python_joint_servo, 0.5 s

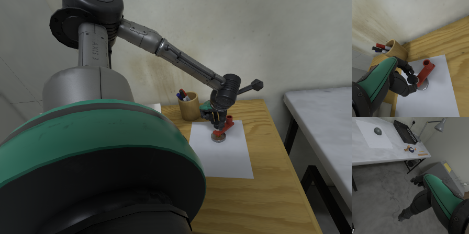R joints 52 121 -19 133 104 -58 33, 409 -331 265, 0 0 -100, 100 0 0, 96, tips 15 -12 123, 21 106 124, 4 106 125, -13 107 122, -28 104 102. L joints 3 124 -20 125 68 -67 130, 386 488 53, -1 0 -100, -12 -99 0, 29, tips 15 -22 124, 23 -67 125, 7 -67 125, -10 -40 66, -22 -39 59. Torso joints 174. Base. Head 67 32. Camera 129 83 462, 21 78 -59, 90 -39 -20
right.servo_j([0.899, 2.118, -0.334, 2.328, 1.823, -1.006, 0.578])
right.gripper.move(0.096)
right.move_thumb(0.015, -0.012, 0.123)
right.move_index(0.021, 0.106, 0.124)
right.move_middle(0.004, 0.106, 0.125)
right.move_ring(-0.013, 0.107, 0.122)
right.move_little(-0.028, 0.104, 0.102)
left.servo_j([0.050, 2.168, -0.352, 2.188, 1.179, -1.165, 2.274])
left.gripper.move(0.029)
left.move_thumb(0.015, -0.022, 0.124)
left.move_index(0.023, -0.067, 0.125)
left.move_middle(0.007, -0.067, 0.125)
left.move_ring(-0.010, -0.040, 0.066)
left.move_little(-0.022, -0.039, 0.059)
torso.move(0.174)
base.move(0.000, 0.000, 0.000)
head.move(1.175, 0.559)

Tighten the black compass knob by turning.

right.servo_j([0.898, 2.118, -0.332, 2.327, 1.823, -1.007, 0.579])
left.servo_j([0.261, 2.296, -0.723, 2.269, 0.783, -0.572, 1.902])
left.gripper.move(0.022)
left.move_thumb(0.015, -0.026, 0.124)
left.move_index(0.023, -0.060, 0.126)
left.move_middle(0.007, -0.059, 0.125)
left.move_ring(-0.010, -0.040, 0.065)
left.move_little(-0.021, -0.039, 0.059)
